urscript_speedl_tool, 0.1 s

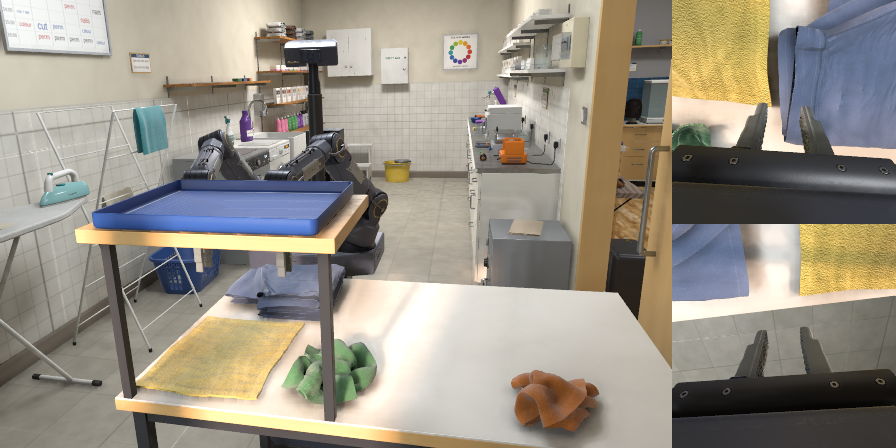R -369 476 1357, -2 100 -4, -24 -4 -97, 35. L -147 475 1300, -1 100 -4, 24 4 97, 35. Base. Camera 1415, -1 27 96, 100 3 0

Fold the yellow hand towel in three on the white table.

speedl(in_tool([0.061, 0.090, 0.063, 0.05, -0.02, -0.04]), a=5) # right
rq_move(175) # right
speedl(in_tool([-0.057, -0.084, 0.076, -0.14, 0.04, -0.01]), a=5) # left
rq_move(174) # left
set_base([0.000, 0.000, 0.00])
